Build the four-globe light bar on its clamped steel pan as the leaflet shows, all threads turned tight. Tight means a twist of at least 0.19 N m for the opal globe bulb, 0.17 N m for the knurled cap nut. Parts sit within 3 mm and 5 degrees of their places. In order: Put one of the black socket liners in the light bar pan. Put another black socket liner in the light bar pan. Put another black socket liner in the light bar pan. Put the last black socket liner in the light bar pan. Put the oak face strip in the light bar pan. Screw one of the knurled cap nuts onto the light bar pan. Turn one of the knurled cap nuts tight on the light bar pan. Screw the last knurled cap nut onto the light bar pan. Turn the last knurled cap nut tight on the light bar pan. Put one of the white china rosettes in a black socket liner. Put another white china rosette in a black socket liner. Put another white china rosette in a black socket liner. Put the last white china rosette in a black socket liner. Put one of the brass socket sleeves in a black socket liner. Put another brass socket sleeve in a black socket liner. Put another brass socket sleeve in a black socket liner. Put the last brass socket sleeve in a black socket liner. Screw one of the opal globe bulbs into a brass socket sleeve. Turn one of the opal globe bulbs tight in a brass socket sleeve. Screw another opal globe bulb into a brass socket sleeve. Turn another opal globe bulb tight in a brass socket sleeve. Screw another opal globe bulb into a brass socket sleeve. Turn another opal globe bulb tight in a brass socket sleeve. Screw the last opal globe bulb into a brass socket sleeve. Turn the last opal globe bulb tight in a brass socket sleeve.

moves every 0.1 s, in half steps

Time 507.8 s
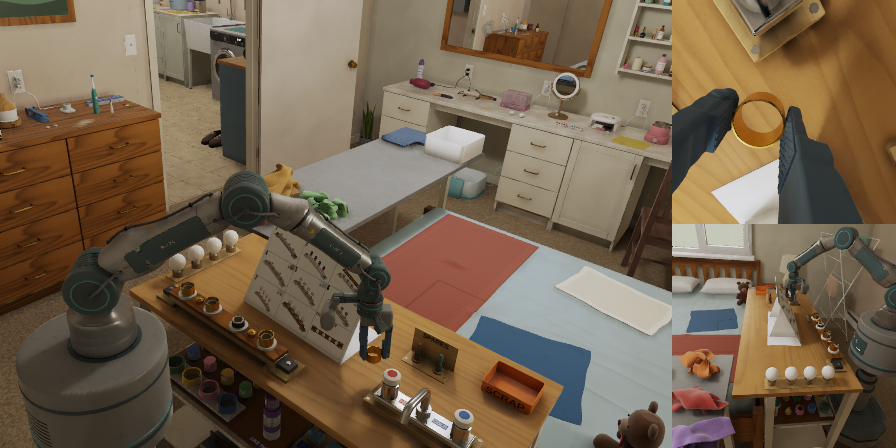C528 R539749539502600493400501494042e459631533

R372474528500474504500
R374476531500472504500
R374478533500468502500
R374478535500466502500
R374478539499466502500
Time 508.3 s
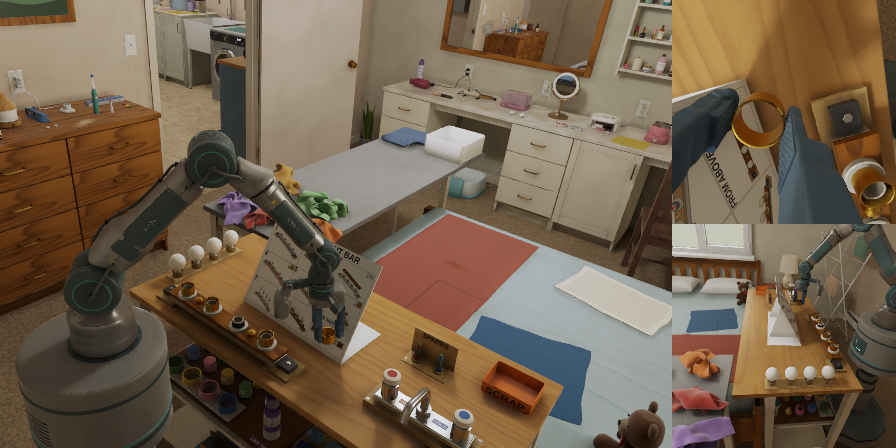C528 R508742547504600493405501468042e440610536

R375480538501466503500
R377482539501466503500
R376484538501466503500
R374486538499466502500
R375488537499466502500
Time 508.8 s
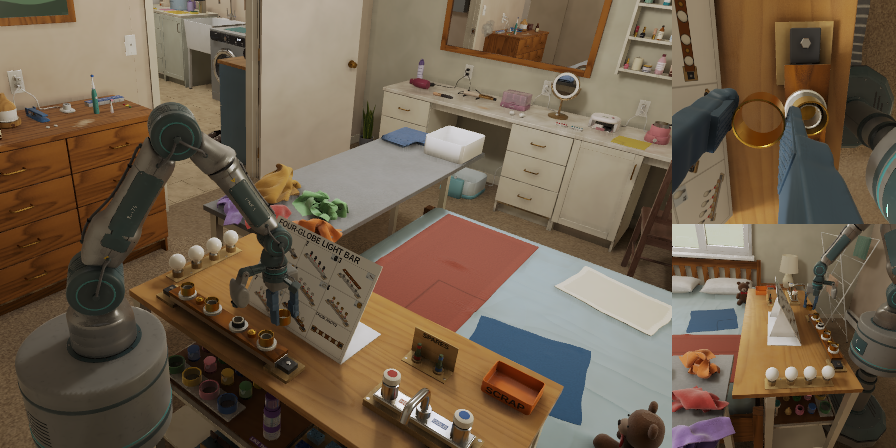C528 R477737557505600494419501442042e420598539

R377490537500468503500
R385494533500470503500
R399498530500474503500
R424506522500480503500
R450514516500486503500
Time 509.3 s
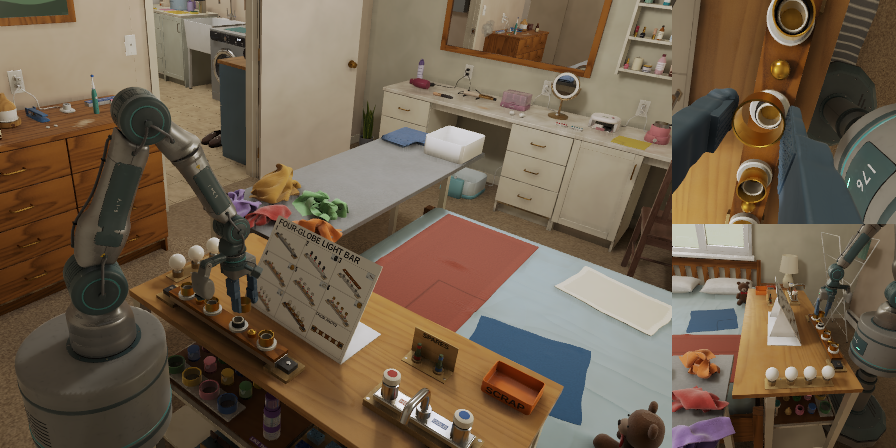C528 R452735564506600495434501425042e404592540

R474512506
R491506502501498502500
hold
hold
hold
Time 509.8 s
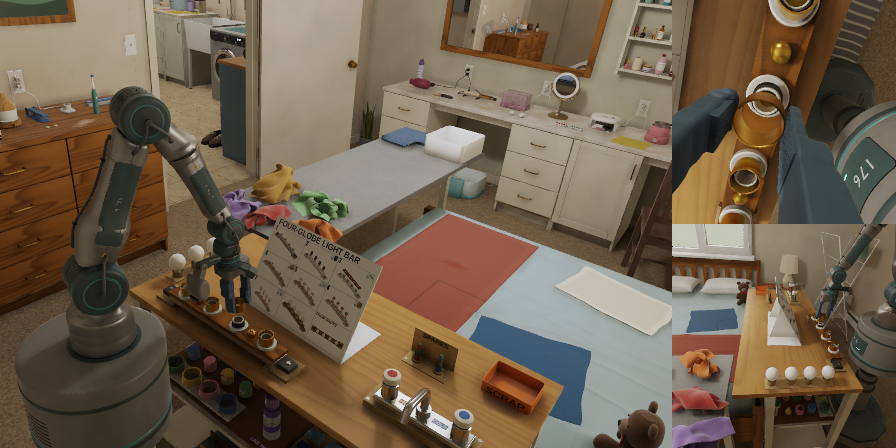C528 R448737565505600496438500422042e404592541

hold
hold
R499504498
hold
hold
R499500498
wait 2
R499514498
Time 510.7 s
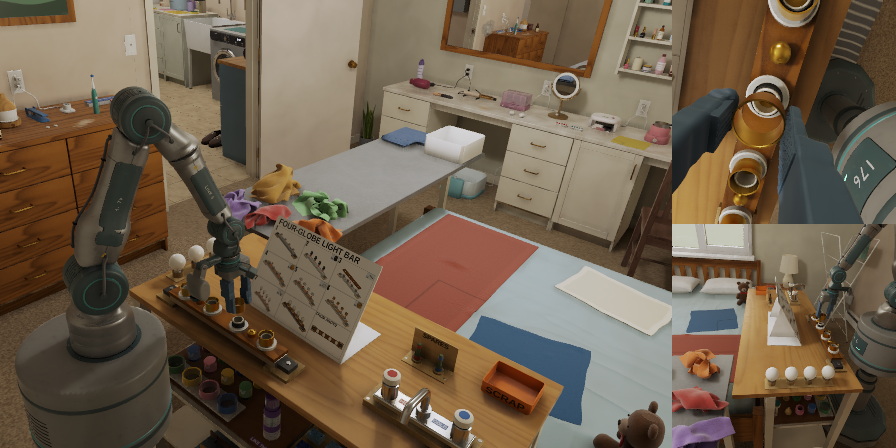C528 R448737565505600496438500422042e404592541

R499526498
R500534497
R500532497
R500526497
R499518498
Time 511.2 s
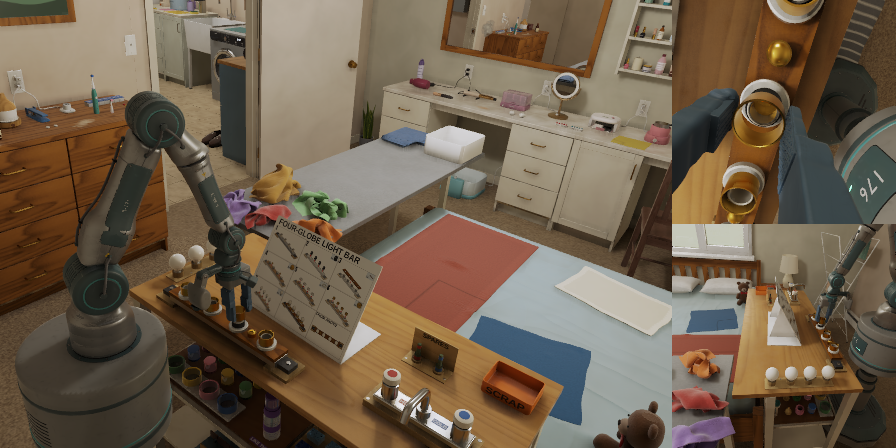C528 R448745565505600496438500422042e410595545

R499514498
R497514500
R499516498
R500516500
R499516498
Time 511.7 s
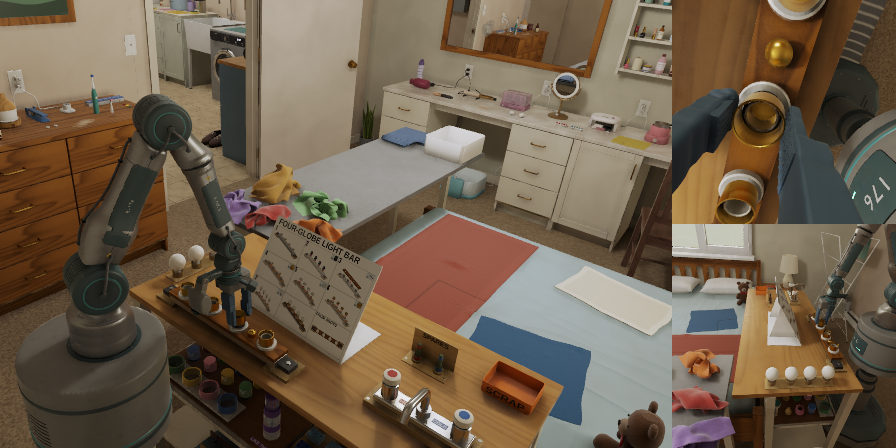C528 R448748565505600496438500422042e414597547

R497516500
R497514500
R499512498
R499508498
R499506498
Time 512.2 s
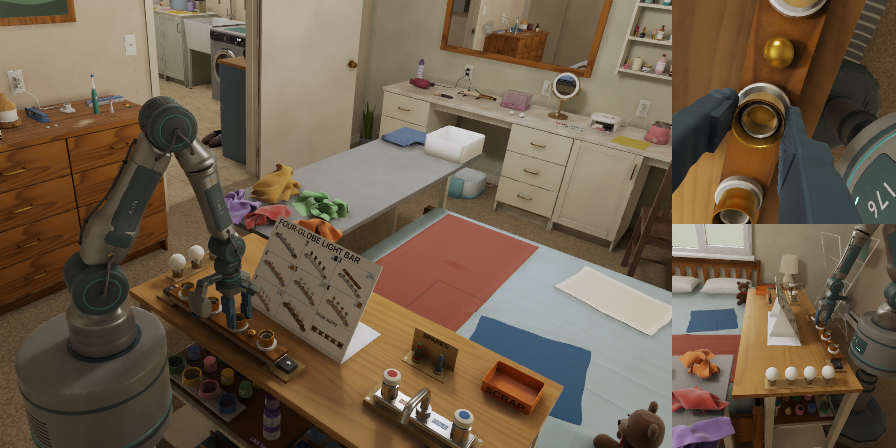C528 R448751565505600496437500422042e416598549

hold
hold
R499504498500500500513
hold
hold
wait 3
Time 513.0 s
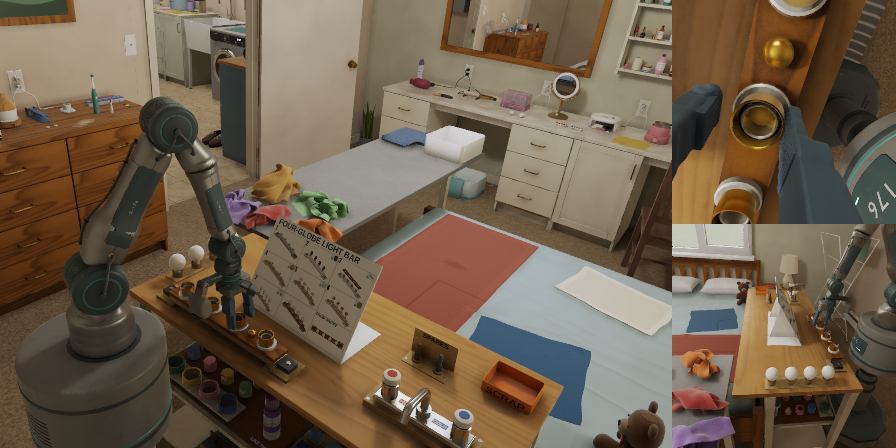C528 R448751565505600496438500422055e416598549

R496490498
R495468497
R490452500500496500519
R486450508500492500500
R475462530500482500500
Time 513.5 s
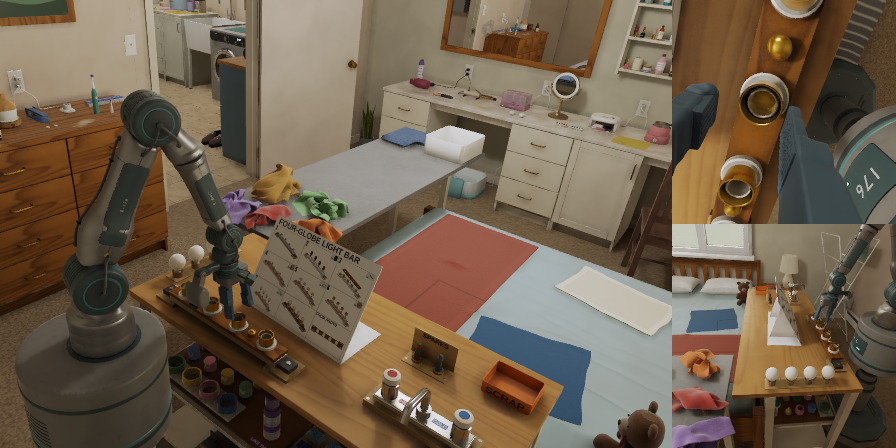C528 R446742566506600496440500420066e408594544

R461474557500468500500
R443484582501452502500
R428488598501442502500
R422490605502438504500
R421492610501438504500
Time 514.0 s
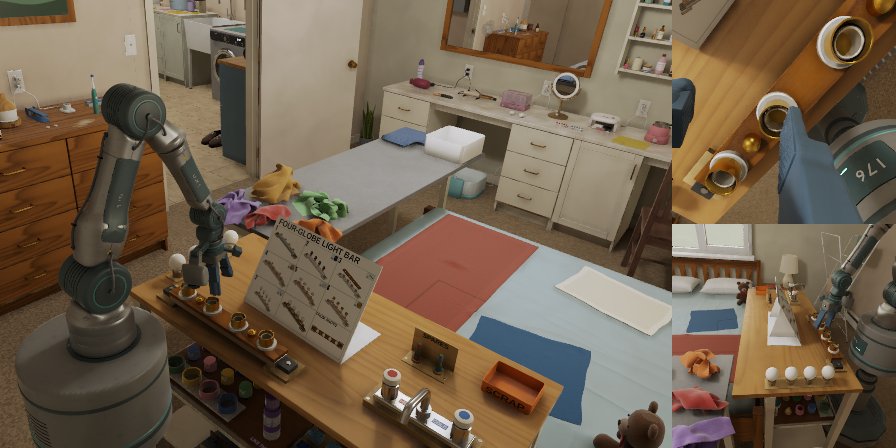C528 R431737588506600498481499402074e398592549

R420496610501438506500
R420498610503436506500
R421500608502436506500
R420500607501436506500
R421500609501436504500
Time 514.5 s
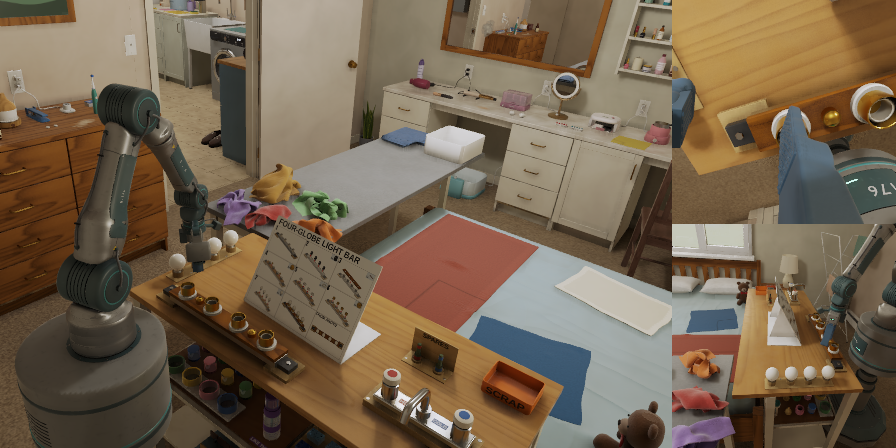C528 R412736616503600500536499407074e391595561

R421500609501438504500
R425500604500440504500
R429502597500444504500
R442506579500454503500
R458514556501466501500
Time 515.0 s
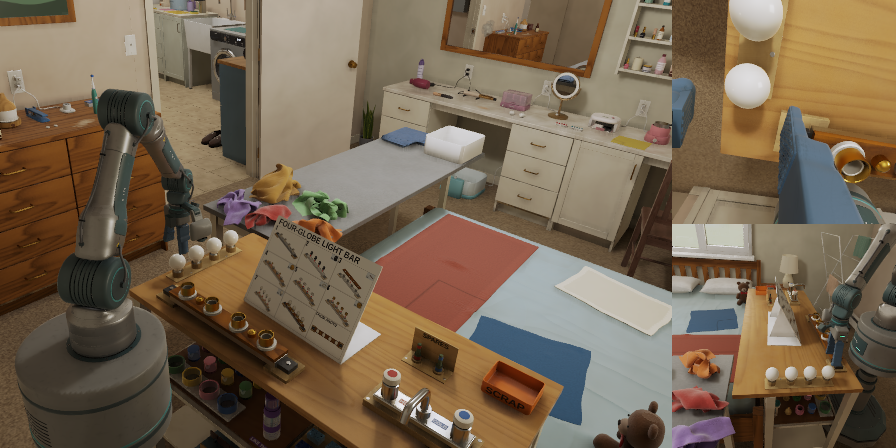C528 R395737640501600499574499433074e384602576

R477514531501480501500
R490510513
hold
hold
hold
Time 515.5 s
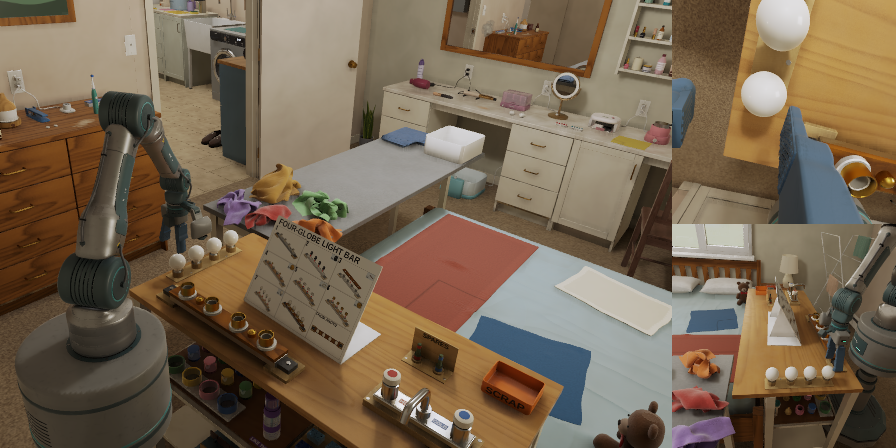C528 R393738643500600500578500437074e383604579

hold
hold
R502500496
hold
R502500496
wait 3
R502518499
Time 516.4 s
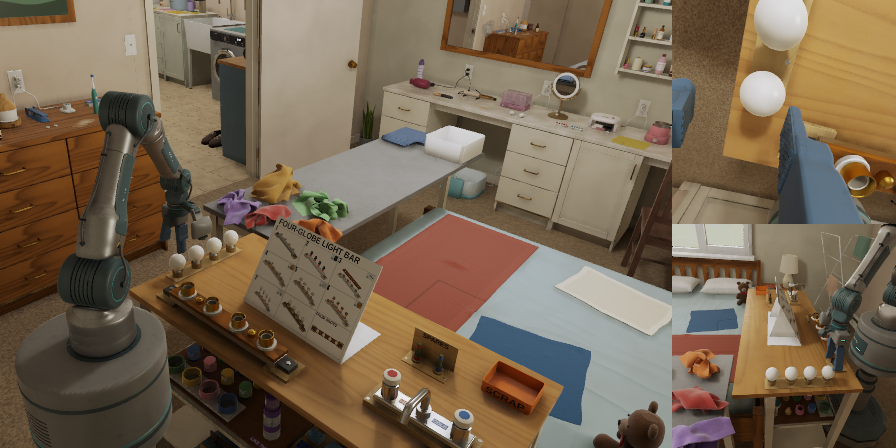C528 R393738642500600500578500437074e383604579

R503534497
R505546496
R506542498
R504542499
R504542499
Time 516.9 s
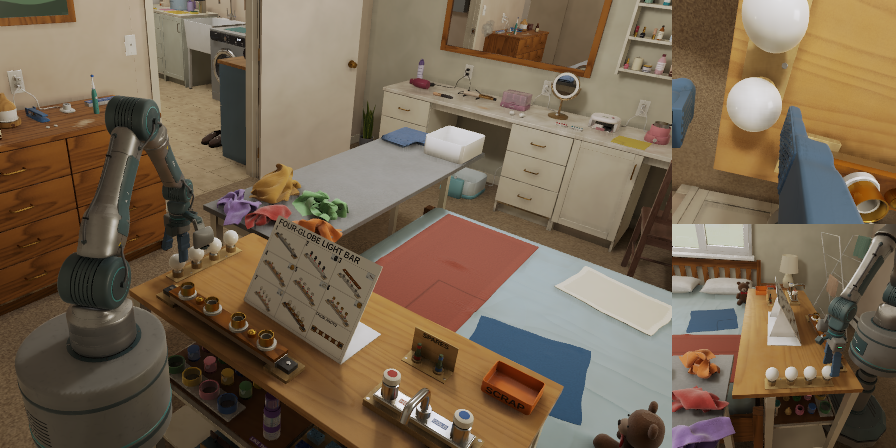C528 R394747642500600500578500437074e385609585

R503540497
R500534497
R499526498
R499518498
R497512500
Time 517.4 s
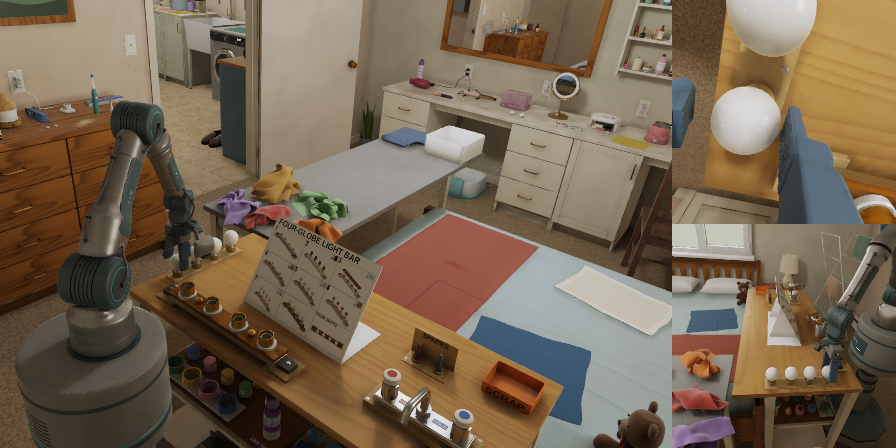C528 R394756643500600500578500437074e386613590

R496506501
hold
hold
R500502497500498500477
hold
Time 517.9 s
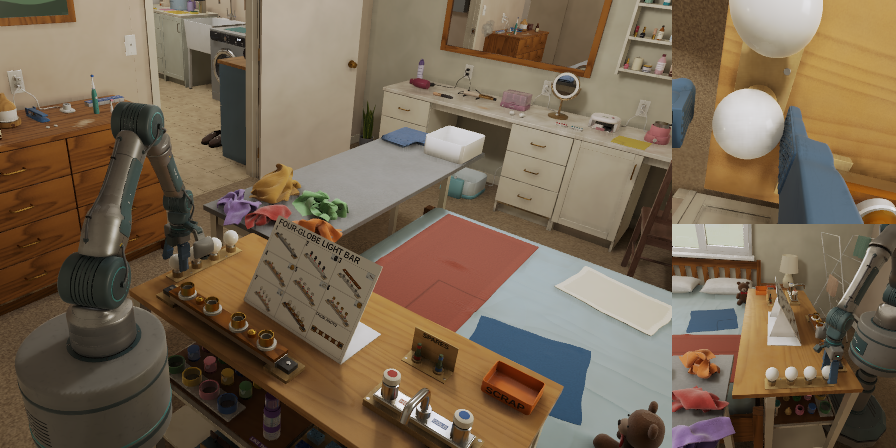C528 R394756643500600500578500437074e385613590

hold
hold
R500500497
R500500497501500502495
hold
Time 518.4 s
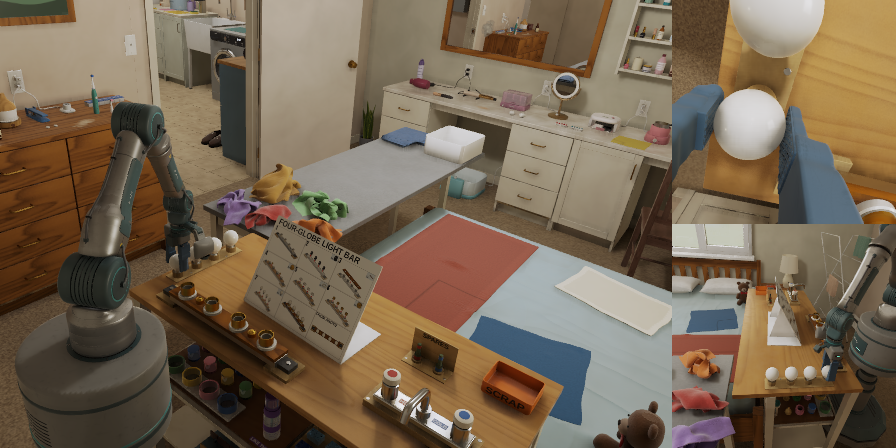C528 R394756643500600500578500438054e385613590

hold
hold
R500478497
R500454497
R503442490
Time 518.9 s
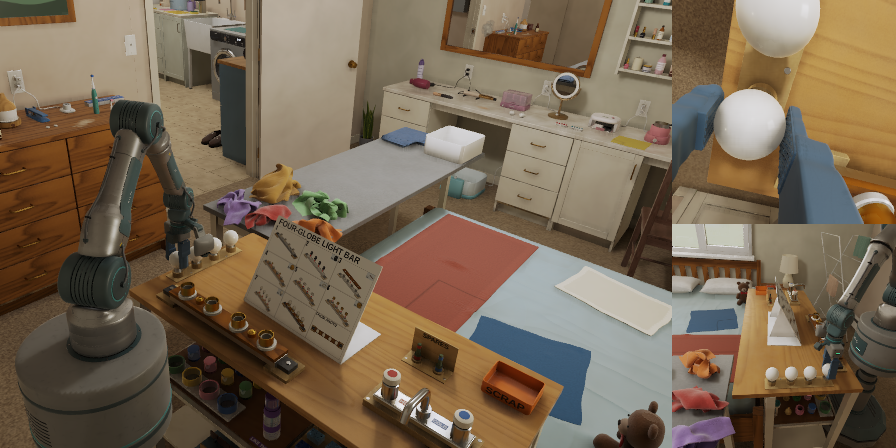C528 R394752643500600500578500438053e385611587

R506446482
R517454461
R529456437
R539456411
R545450399499500498500
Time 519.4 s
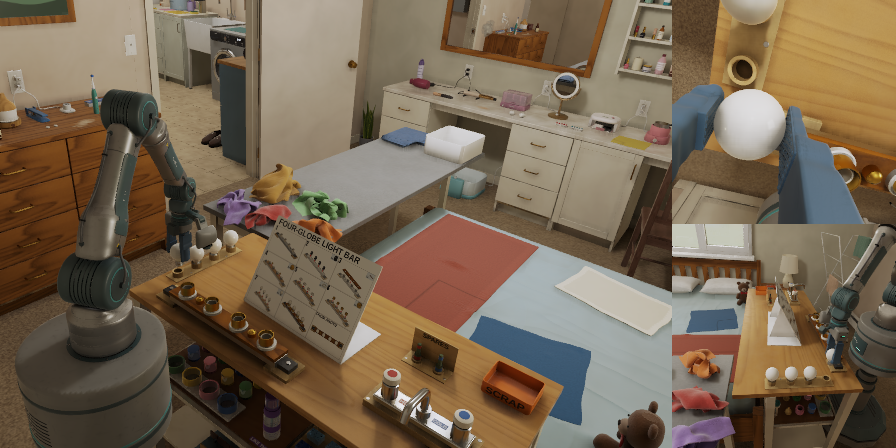C528 R399739632499600501578501438053e387601573

R547448392
R547450392
R543456400
R539464413499498498500
R528480435
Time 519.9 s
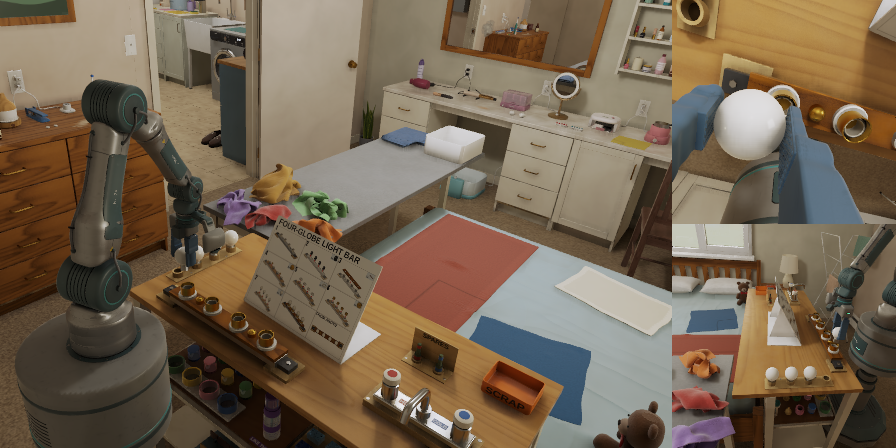C528 R410727607500600501579501438053e387590550

R518494455
R508502478
R504502492
hold
hold
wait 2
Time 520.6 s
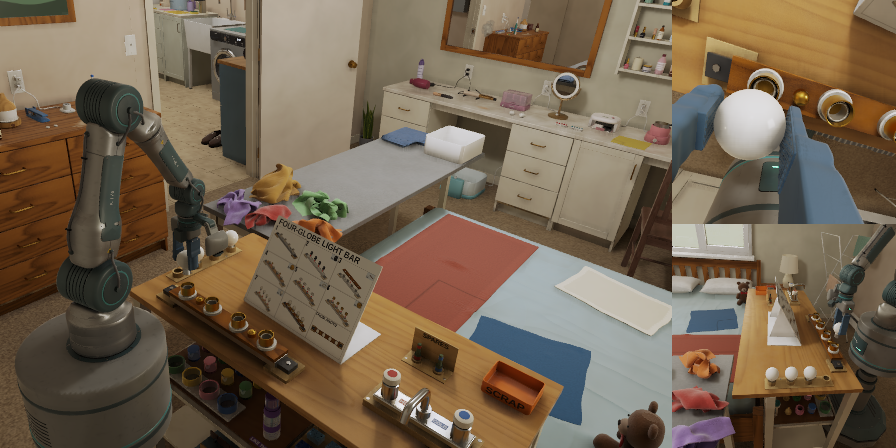C528 R412726601500600500579500439053e387589546

R497502500
hold
hold
hold
R499522498
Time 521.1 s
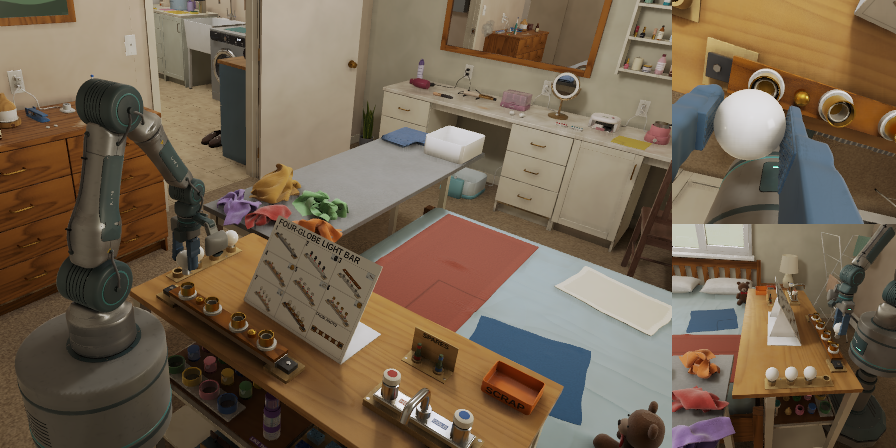C528 R412727601500600500579500439053e387589546

R499542498
R499554498
R499550498
R499538498
R500524500
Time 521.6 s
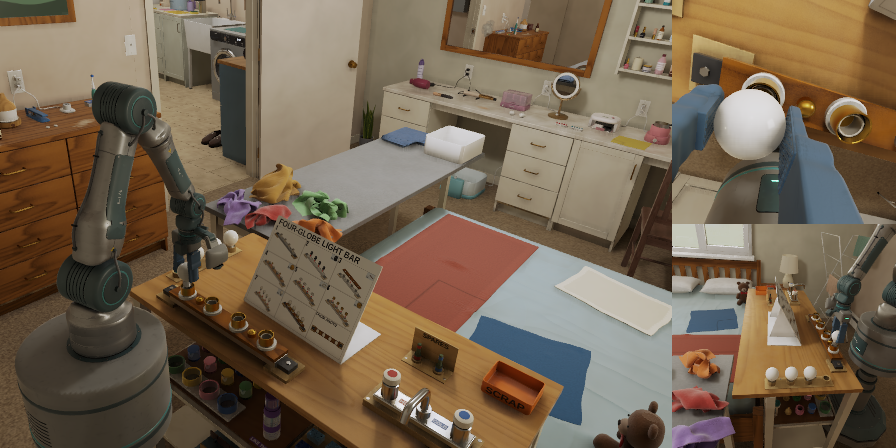C528 R412738601500600500579500439053e391593555

R502514499
R500512497
R499512498
R499512498
R499512498
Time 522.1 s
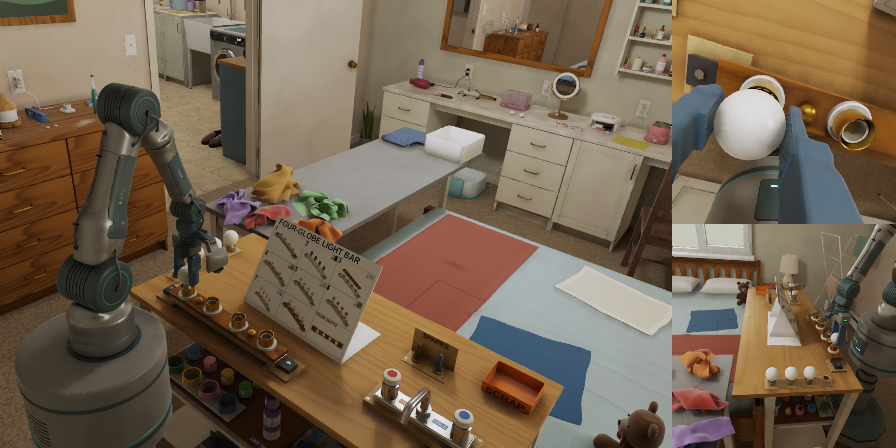C528 R412741601500600500579500439053e392594558

R500512497
R499512498
R499510498
hold
hold
R494506492500534500500
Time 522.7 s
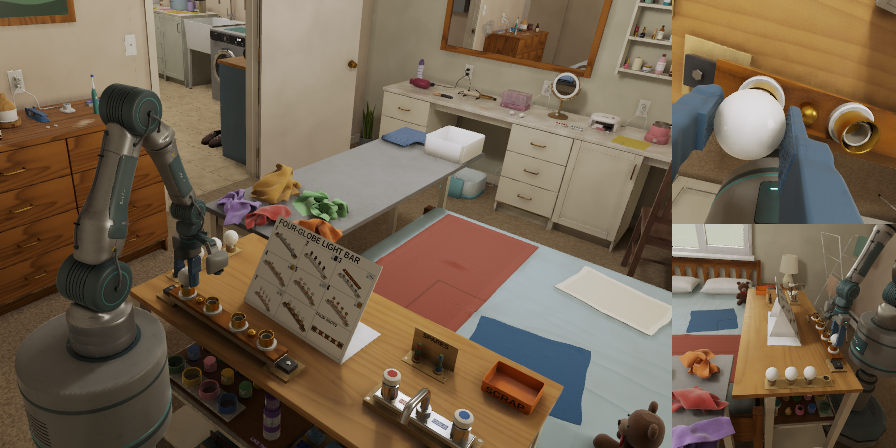C528 R412742601500600500579500439053e393595560

R487506487500570500500
R481506485501600501500
R475506487500614503500
R470506492501622503500
R469506499501626503500
